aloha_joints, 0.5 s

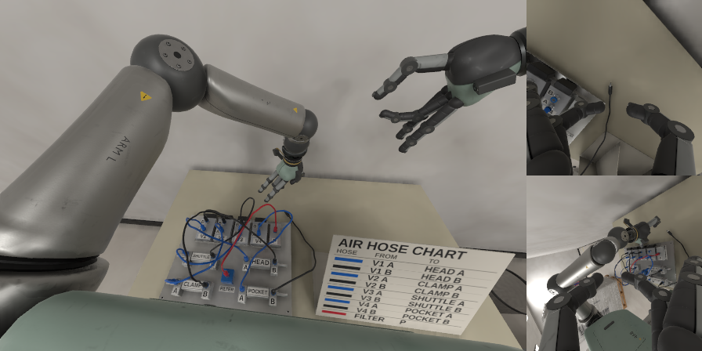R joints 144 72 -111 114 -53 48 -94, 478 -198 1385, 20 76 -62, -13 -60 -79, 26, tips 0 -25 144, 23 99 132, 0 18 145, -23 99 132. L joints 111 -6 -128 81 -54 23 -56, 554 -42 1006, 5 2 -100, 57 -82 1, 28, tips 0 26 129, 23 -103 129, 0 -20 131, -23 -102 129. Torso joints 829. Base. Head 6 49. Camera 133 5 1553, 65 7 -76, 10 -99 0
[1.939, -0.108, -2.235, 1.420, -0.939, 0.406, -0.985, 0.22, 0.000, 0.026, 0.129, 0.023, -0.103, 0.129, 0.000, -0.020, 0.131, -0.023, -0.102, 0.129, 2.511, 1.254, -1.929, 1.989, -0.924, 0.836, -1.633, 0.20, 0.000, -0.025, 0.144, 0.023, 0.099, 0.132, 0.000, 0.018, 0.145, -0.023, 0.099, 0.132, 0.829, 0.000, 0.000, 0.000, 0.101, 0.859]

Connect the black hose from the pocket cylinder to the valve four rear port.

[1.764, -0.169, -2.162, 1.339, -1.066, 0.317, -1.468, 0.20, 0.000, 0.023, 0.129, 0.023, -0.104, 0.129, 0.000, -0.021, 0.131, -0.023, -0.102, 0.129, 2.576, 1.304, -1.961, 2.027, -0.958, 0.857, -2.130, 0.24, 0.000, -0.024, 0.145, 0.023, 0.103, 0.129, 0.000, 0.023, 0.146, -0.023, 0.103, 0.128, 0.830, 0.000, 0.000, 0.000, 0.102, 0.856]
